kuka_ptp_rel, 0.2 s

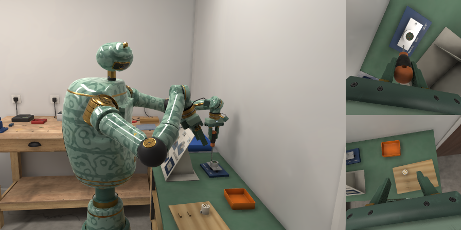R joints 70 47 -45 129 117 -133 -79, 438 -198 353, 47 12 -88, 25 -97 0, 62. L joints 71 35 -52 60 105 -126 -2, 578 345 202, 0 1 -100, -89 -46 0, 33. Torso joints 430. Base. Camera 305 -1270 686, 1 98 -21, 100 -1 4

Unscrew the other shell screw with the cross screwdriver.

L: PTP_REL {A1 0.94, A2 0.57, A3 -2.16, A4 -0.16, A5 1.05, A6 1.37, A7 23.75}
L: GRIP(0.0)
